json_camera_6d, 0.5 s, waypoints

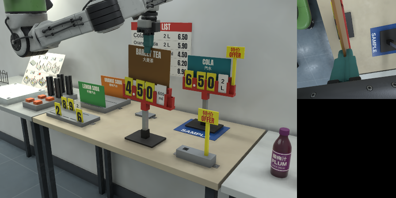R -1 -204 1199, -2 94 33, 61 -25 75, 3. Base. Camera 1389, -2 -96 -30
{"arm": {"position": [-0.001, -0.204, 1.199], "rotation": [-0.792, -0.219, 0.570, 0.610, -0.249, 0.752], "gripper": 0.003}, "base": [0.000, 0.000, 0.000]}

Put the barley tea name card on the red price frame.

{"arm": {"position": [0.000, -0.193, 1.203], "rotation": [-0.792, -0.220, 0.569, 0.610, -0.248, 0.752], "gripper": 0.000}, "base": [0.000, 0.000, 0.000]}
